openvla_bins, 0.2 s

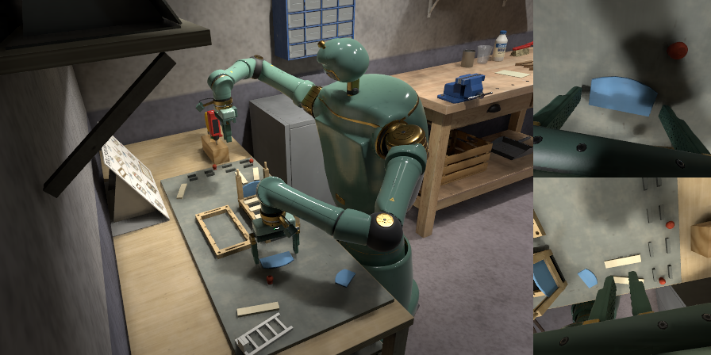R -147 -151 1459, 7 87 49, -40 -42 81, 19. L 27 217 1103, 7 87 49, -95 21 -23, 108. Base. Camera 763, -7 -87 -48

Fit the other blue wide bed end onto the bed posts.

128 128 128 128 128 128 44 129 135 131 128 128 128 250 128 128 128
